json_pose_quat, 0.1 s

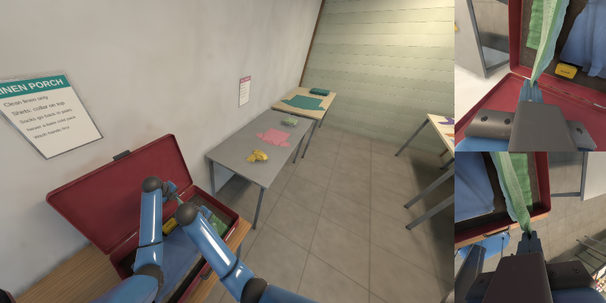R 468 86 327, 32 -25 -91, 73 -56 41, 6. L 615 280 322, 40 -14 -90, -69 59 -40, 4. Base. Head 0 38. Camera 117 0 1019, 79 0 -62, 0 -100 0
{"right": {"position": [0.468, 0.086, 0.327], "rotation": [0.186, 0.877, 0.433, 0.093], "gripper": 0.006}, "left": {"position": [0.615, 0.280, 0.322], "rotation": [0.154, -0.422, 0.880, -0.156], "gripper": 0.004}, "base": [0.000, 0.000, 0.000], "head": [0.002, 0.662]}

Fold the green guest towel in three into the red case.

{"right": {"position": [0.468, 0.086, 0.328], "rotation": [0.185, 0.877, 0.433, 0.093]}, "left": {"rotation": [0.153, -0.422, 0.880, -0.155], "gripper": 0.002}, "head": [-0.001, 0.662]}
